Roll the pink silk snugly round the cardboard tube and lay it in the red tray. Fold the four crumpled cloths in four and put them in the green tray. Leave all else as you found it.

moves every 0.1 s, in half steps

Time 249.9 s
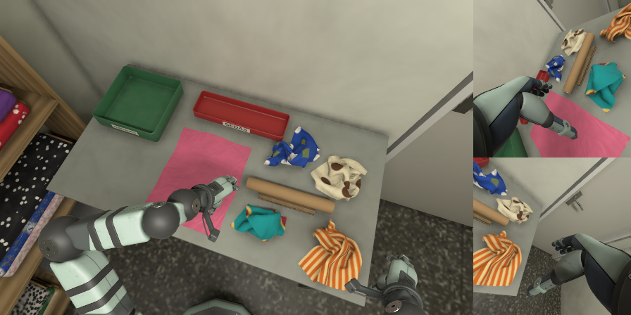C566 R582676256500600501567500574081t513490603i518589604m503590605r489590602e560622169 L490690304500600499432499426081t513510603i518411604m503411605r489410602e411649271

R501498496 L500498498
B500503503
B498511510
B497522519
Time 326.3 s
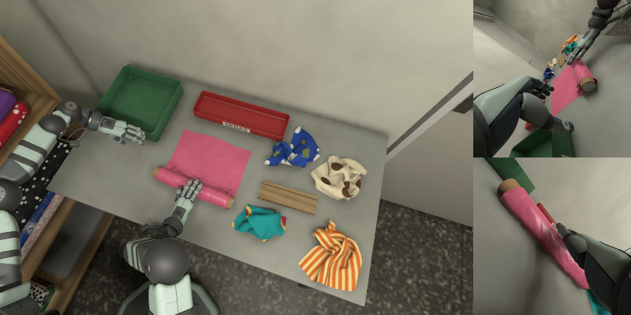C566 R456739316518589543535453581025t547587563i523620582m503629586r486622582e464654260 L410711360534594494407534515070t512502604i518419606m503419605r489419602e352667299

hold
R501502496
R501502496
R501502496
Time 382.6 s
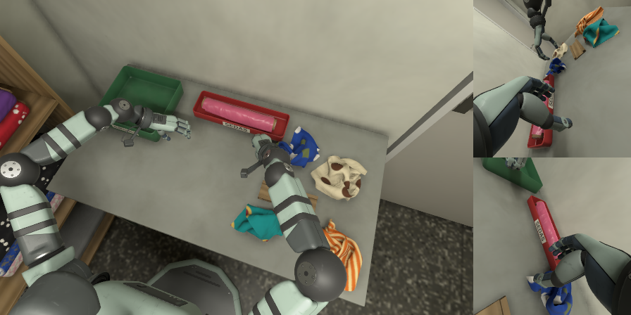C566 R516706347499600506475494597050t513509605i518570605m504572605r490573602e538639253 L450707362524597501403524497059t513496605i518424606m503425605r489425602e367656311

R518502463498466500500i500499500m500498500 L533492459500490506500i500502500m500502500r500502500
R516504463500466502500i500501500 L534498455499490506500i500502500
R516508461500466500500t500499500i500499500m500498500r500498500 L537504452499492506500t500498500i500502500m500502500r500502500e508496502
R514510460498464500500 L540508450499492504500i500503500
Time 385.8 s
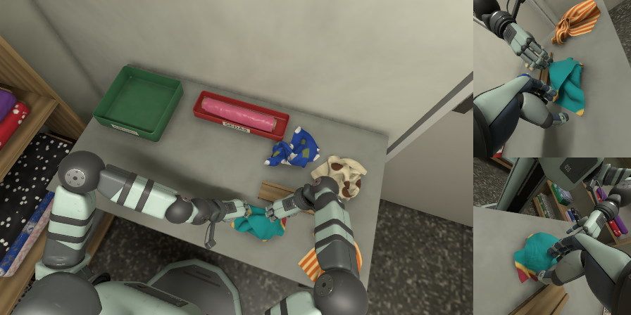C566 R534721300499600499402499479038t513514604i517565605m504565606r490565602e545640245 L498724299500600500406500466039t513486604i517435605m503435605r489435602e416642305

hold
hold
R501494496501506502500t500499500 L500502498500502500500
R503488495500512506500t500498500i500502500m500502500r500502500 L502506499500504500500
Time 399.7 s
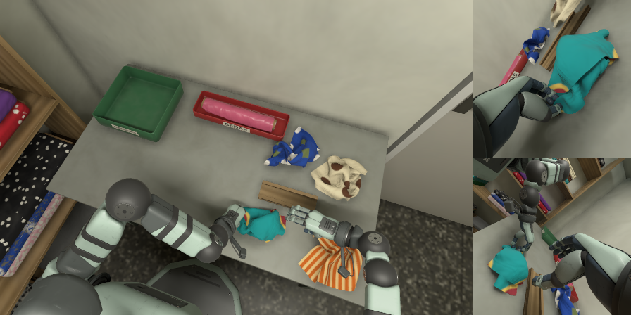C566 R543703290457587525424450543060t512503605i518576605m504575605r490576602e566666201 L499738300501600502453502412007t514466602i518448604m503445604r489448602e442645291

Lt500497499i500504499m500503500r500502500
L499502498500502500500t500496499
L497504497500502498500t500495498i500504499m500502500r500501500
L497502497i500503499m500502500r500502500
L497502497502500500500t500495498i500504499
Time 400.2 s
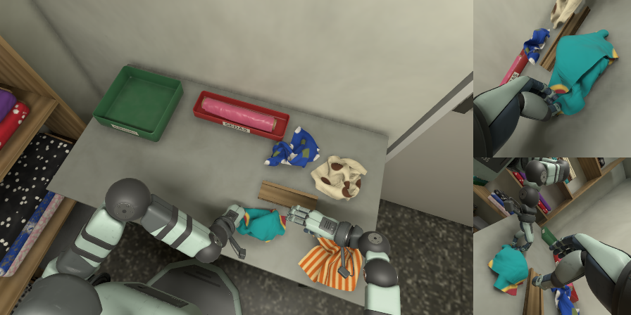C566 R543703290457587525424450543060t512503605i518576605m504575605r490576602e566666201 L499738300502600502453503412003t514464601i518450604m503448604r489450602e442645291

L497504497502500500500t500496499
hold
L497502497500500498500m500501500e502510509
Lt500496499m500502500r500501500
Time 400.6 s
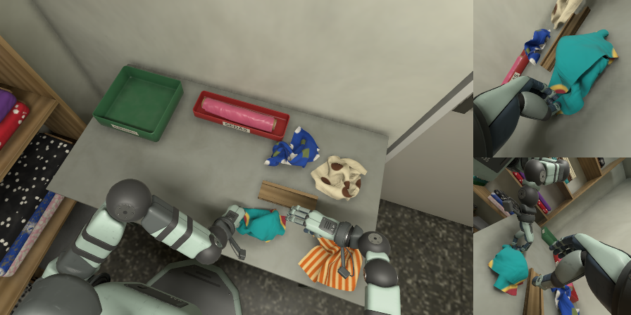C566 R543702290457587525424450543060t512503605i518576605m504575605r490576602e566665201 L499738300502600504453504412001t514463601i518451604m503448604r489451602e442646291

Li499504499
L499504498
Lt500495498i499505499m500502500r500501500
Li500505499
hold
Lm500502500r500501500
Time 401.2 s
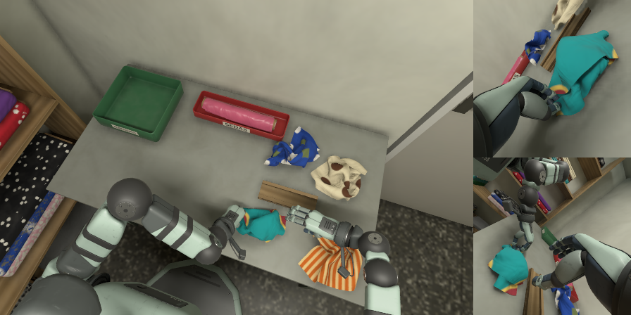C566 R543703290457587525424450543060t512503605i518576605m504575605r490576602e566665201 L500738300503600504453505412000t514463602i517451604m503450604r489453602e442646292

L496498499500502502500t500494498i500505499
L494486499
L494470500500502500500r500501500
L493454504t501493498i500506498m500502500
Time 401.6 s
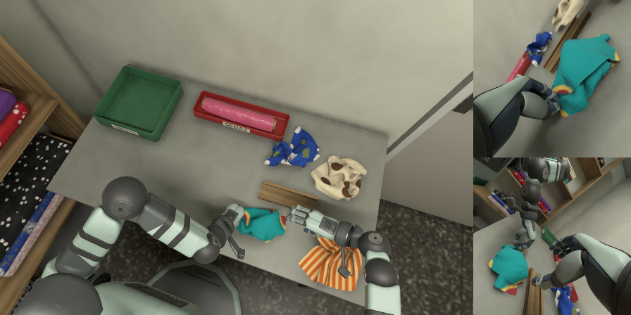C566 R543703290457587525425450543060t512503605i518576605m504575605r490576602e566665201 L499734300502600504451504413000t513463602i518451605m503451604r489454602e440644292

L492446506500504500500
L492444508502506499500r500501500
L489446512502510499500t500492497i499507498m500502499
L485448517502512499500r500501500
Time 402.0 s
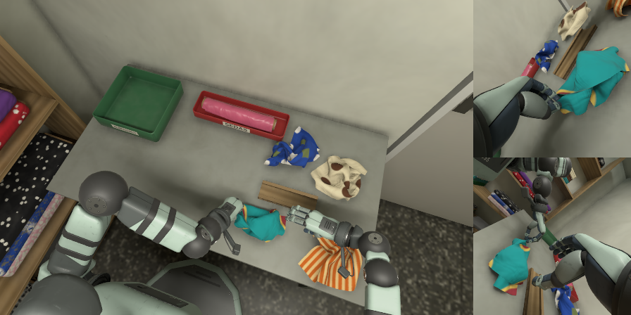C566 R543703290457587525425450543060t512503605i518576605m504575605r490576602e566665201 L497722303503600505446506416000t514463602i518451605m503452604r489455602e432637292

L485448519505514497500i499508497r500501500
L485450519505516497500
L483450518503514497500
L483448518503514497500e447490515
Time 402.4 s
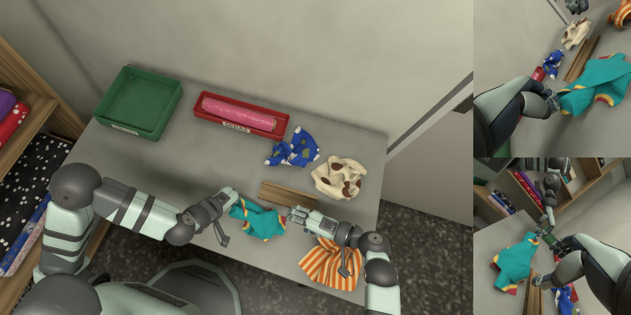C566 R543703290457587525424450543060t512503605i518576605m504575605r490576602e566665201 L494711307506600507437509423000t513463603i518451605m503452604r489456602e420632294

L485452519505514497500
L487456517505512497500
L488464514503510497500
L490474508502508499500
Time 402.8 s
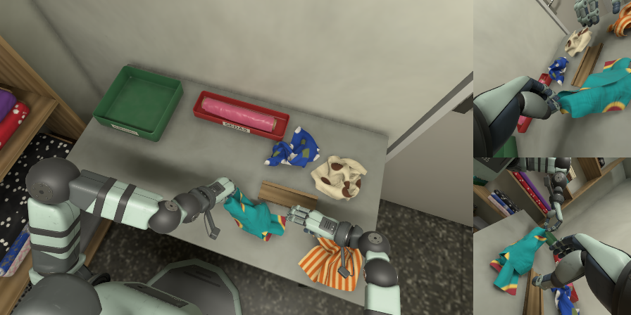C566 R543703290457587525424450543060t512503605i518576605m504575605r490576602e566666201 L492702311509599509431513428000t513463603i518451605m503453604r489456602e410630296

L493484504
L498492501500502500500
hold
hold
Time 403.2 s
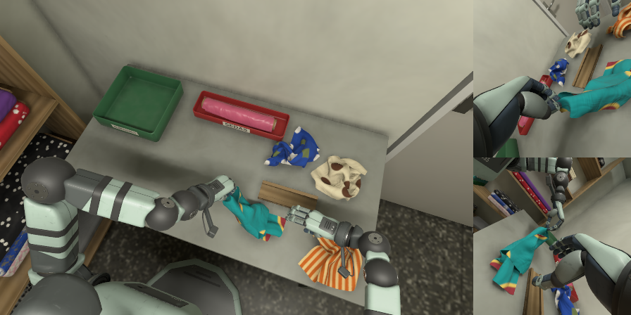C566 R543703290457587525425450543060t512503605i518576605m504575605r490576602e566666201 L492700311509599510430513430000t513463603i518451605m503453604r489456602e408629296

L496500499
hold
hold
L496500499
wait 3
L495484503503502497500
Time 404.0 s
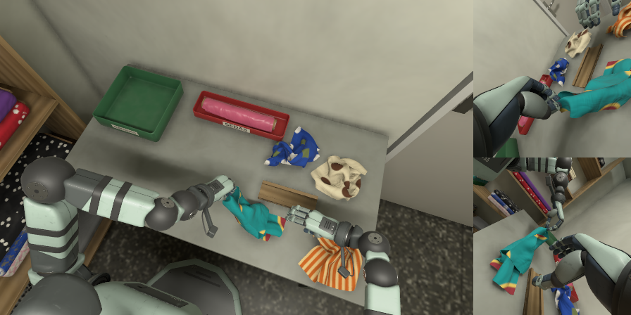C566 R543703290457587525424450543060t512503605i518576605m504575605r490576602e566666201 L492701311509599509430513430000t513463603i518451605m503453604r489456602e408629297

L491468510503506495500
L485452517506510491500
L482438522509512490500
L479432524509512490500
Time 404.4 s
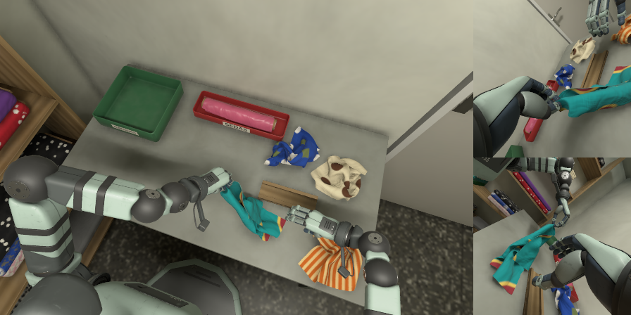C566 R543703290457587525424450543060t512503605i518576605m504575605r490576602e566666201 L490693314514598513427519435000t513463603i518451605m503453604r489456602e399628297

L482432522507512487500
L484434523509512490500e451508506
L484432521509512490500
L487430519507510489500
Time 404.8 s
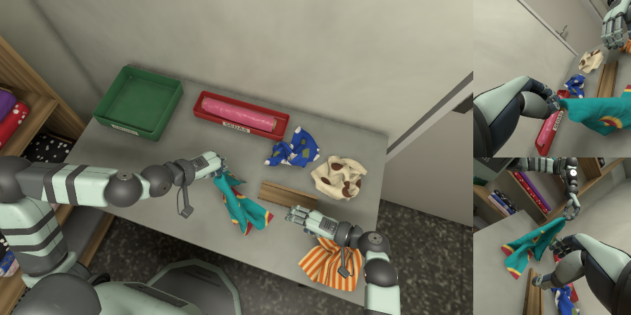C566 R543703290457587525425450543060t512503605i518576605m504575605r490576602e566666201 L487676321525595517423530444000t513463603i518451605m503453604r489456602e387629297

L488428515506508491500
L489430512506506491500
L489430510504506491500
L491434512504506491500
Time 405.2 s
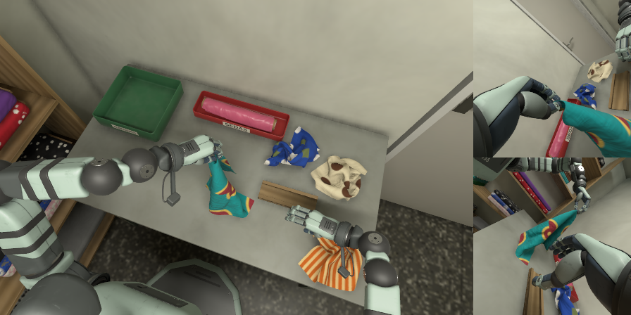C566 R543703290457587525424450543060t512503605i518576605m504575605r490576602e566666201 L485662323531593520422537450000t513463602i518451605m503453604r489456602e381628295

L491442512504506493500
L492456506503504495500
L493472502503502497500
L496486501
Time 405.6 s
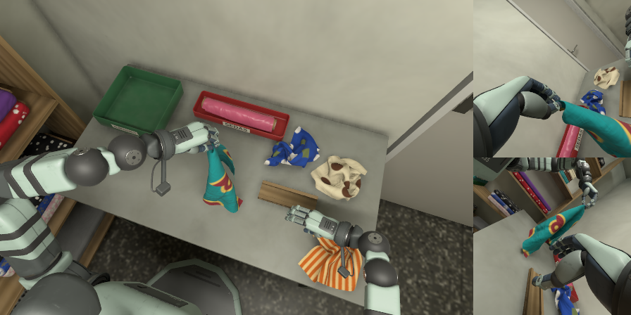C566 R543703290457587525424450543060t512503605i518576605m504575605r490576602e566666201 L484651326537591521422542454000t513463602i518451605m503453604r489456602e379628293

hold
hold
hold
hold
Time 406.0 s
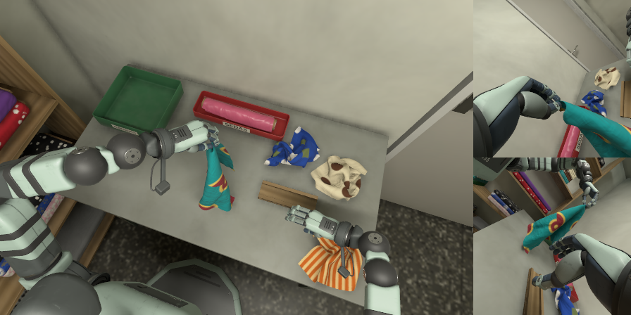C566 R543703290457587525424450543060t512503605i518576605m504575605r490576602e566666201 L484650326537591521422542454000t513463602i518451605m503453604r489456602e379628293

hold
hold
hold
hold
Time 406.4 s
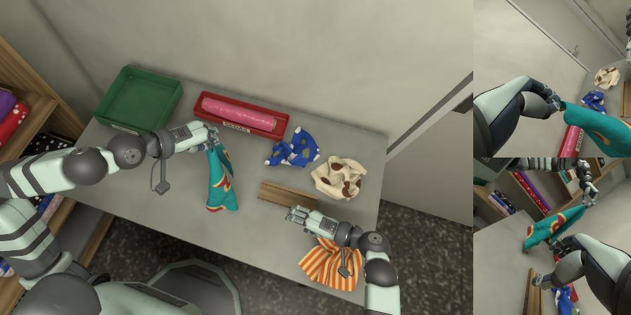C566 R543703290457587525424450543060t512503605i518576605m504575605r490576602e566666201 L484650326537591521422542454000t513463602i518451605m503453604r489456602e379628293

hold
hold
hold
hold
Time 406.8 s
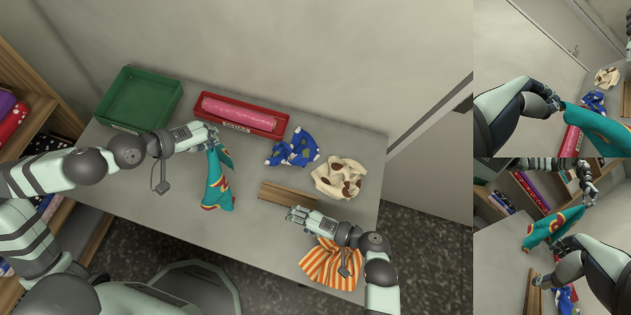C566 R543703290457587525424450543060t512503605i518576605m504575605r490576602e566666201 L484650326537591521422542454000t513463602i518451605m503453604r489456602e379628293

hold
hold
hold
hold
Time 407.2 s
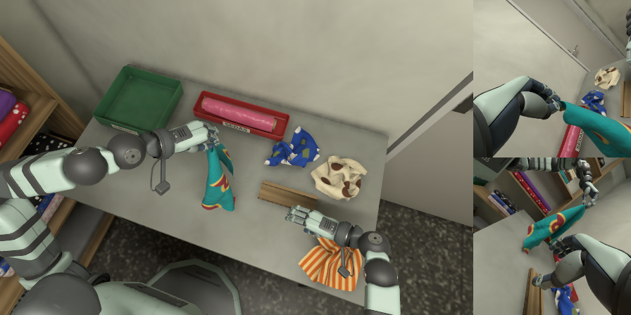C566 R543703290457587525424450543060t512503605i518576605m504575605r490576602e566666201 L484650326537591521422542454000t513463602i518451605m503453604r489456602e379628293

hold
hold
hold
hold
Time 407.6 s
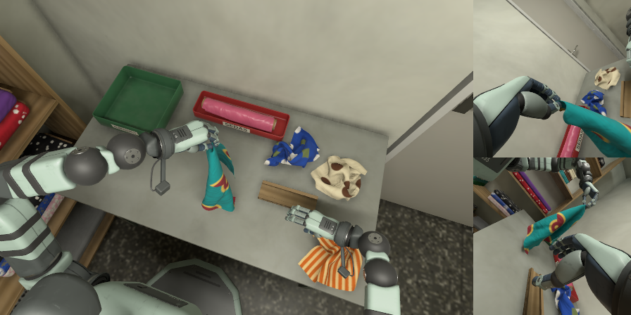C566 R543703290457587525424450543060t512503605i518576605m504575605r490576602e566666201 L484650326537591521422542454000t513463602i518451605m503453604r489456602e379628293

hold
hold
hold
hold
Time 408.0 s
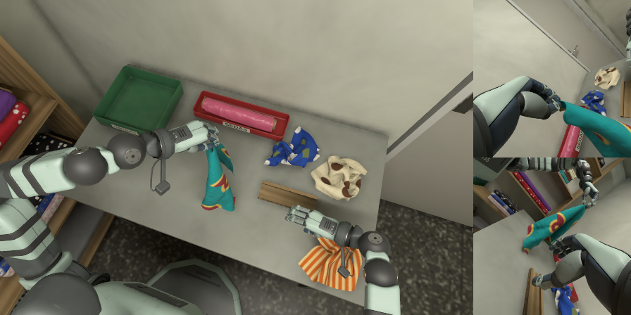C566 R543703290457587525424450543060t512503605i518576605m504575605r490576602e566666201 L484650326537591521422542454000t513463602i518451605m503453604r489456602e379628293

hold
hold
hold
hold
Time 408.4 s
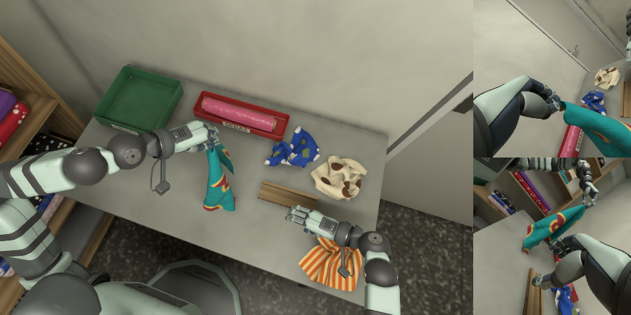C566 R543703290457587525424450543060t512503605i518576605m504575605r490576602e566666201 L484650326537591521422542454000t513463602i518451605m503453604r489456602e379628293

hold
hold
hold
hold
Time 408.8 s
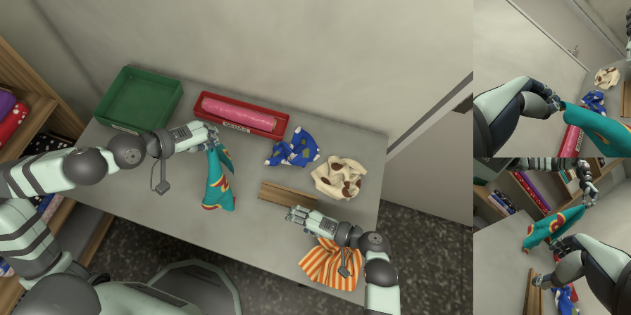C566 R543703290457587525424450543060t512503605i518576605m504575605r490576602e566666201 L484650326537591521422542454000t513463602i518451605m503453604r489456602e379628293

hold
hold
hold
hold
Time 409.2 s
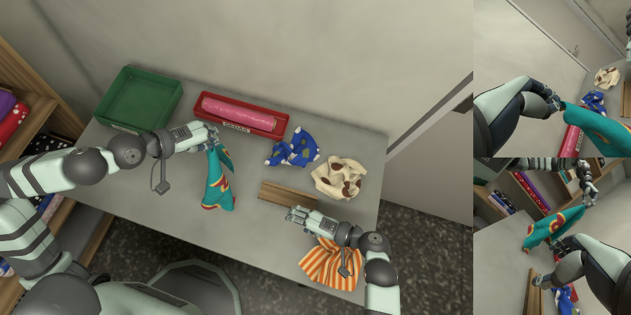C566 R543703290457587525424450543060t512503605i518576605m504575605r490576602e566666201 L484650326537591521422542454000t513463602i518451605m503453604r489456602e379628293

hold
hold
hold
hold
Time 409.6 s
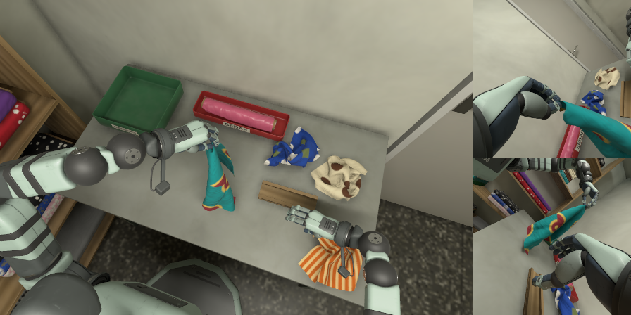C566 R543703290457587525424450543060t512503605i518576605m504575605r490576602e566666201 L484650326537591521422542454000t513463602i518451605m503453604r489456602e379628293

hold
R493498502499504506500
R490500508495510513500t500501500i500499500m500499500r500499500
R485502511491514520500t500504500i500498500e508538500
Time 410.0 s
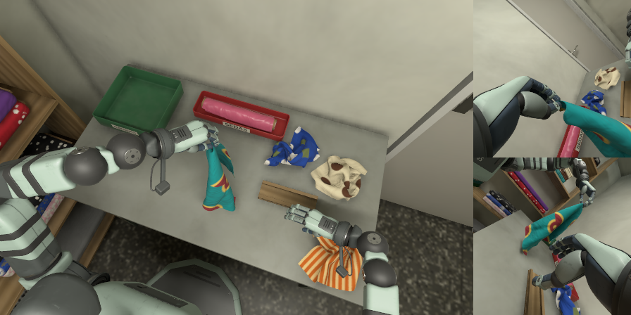C566 R543703291455586525427448545060t512503605i518576605m504575605r490576602e567668200 L484650326537591521422542454000t513463602i518451605m503453604r489456602e379628293

R481502516487516526500t500501500i500499500e510546501
R481502516487518528500t500502500i500499500m500499500r500499500e507538498
R481500516487518528500i500499500m500498500r500498500 L496498499
R479500517487518528500t500504500i500498500m500499500
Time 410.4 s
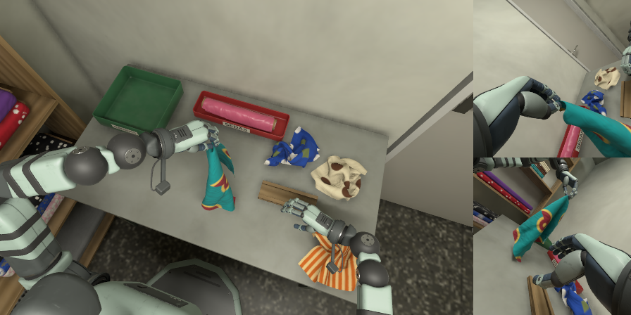C566 R538703295440576523447440560056t513506605i518574605m504574606r490575602e568676200 L484650326537591521422542454000t513463602i518451605m503453604r489456602e379627293

R479502517487518528500t500501500i500499500m500499500
R480502515487518528500t500502500i500499500m500499500r500499500
R481502516489520528500t500499500i500499500m500498500r500498500
R480502515489520528500
